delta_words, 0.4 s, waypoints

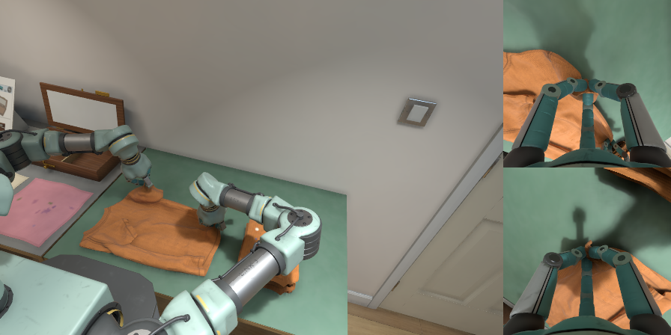R -49 776 637, 8 95 31, -24 32 -92, 3, tips 0 -9 147, 9 6 146, -9 5 147. L -308 724 757, 8 95 30, 24 -31 92, 4, tips 0 11 145, 8 -3 144, -9 -4 144. Base. Camera 819, 6 63 77, 100 -10 0

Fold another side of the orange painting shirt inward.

R left 3 up 9 near 12 tipaway 7 tipright 2 open 2t500517490i481489488m521488486 L left 11 up 15 near 41 tipaway 7 tipright 1 close 4t500489494i486507492m513506492 B500500500
